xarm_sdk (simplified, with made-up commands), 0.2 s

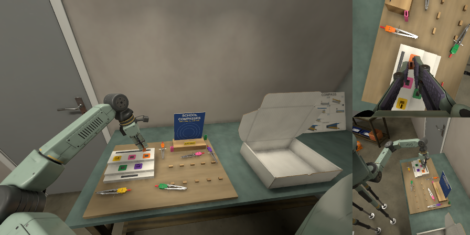R 698 -132 144, -8 -26 -96, -99 16 4, 12. Base. Camera 233 -47 562, 74 -45 -51, -52 -85 0
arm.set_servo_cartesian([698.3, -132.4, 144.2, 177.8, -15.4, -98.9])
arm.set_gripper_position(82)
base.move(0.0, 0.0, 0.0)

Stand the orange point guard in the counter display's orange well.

arm.set_servo_cartesian([691.4, -133.4, 135.7, 178.7, -17.7, -109.7])
arm.set_gripper_position(56)
base.move(0.0, 0.1, 0.0)
